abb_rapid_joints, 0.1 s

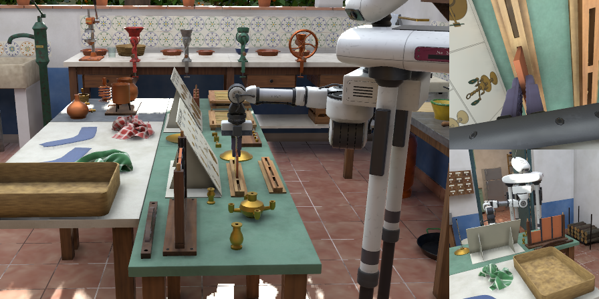R joints 76 93 -88 102 -87 92 87, 700 -216 99, 0 0 -100, -88 -48 0, 7. Torso joints 570. Base. Camera -144 1582 690, 43 -86 -28, -89 -45 1
MoveAbsJ [76.0,92.8,-87.7,101.6,-86.8,91.8,87.0], vmax, fine, tool0;
g_MoveTo 7.4;
Set_torso [569.7];
Set_base [0.0,0.0,0.0];

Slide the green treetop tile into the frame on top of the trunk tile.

MoveAbsJ [75.9,93.8,-86.6,101.4,-85.6,92.8,86.9], vmax, fine, tool0;
g_MoveTo 0.2;
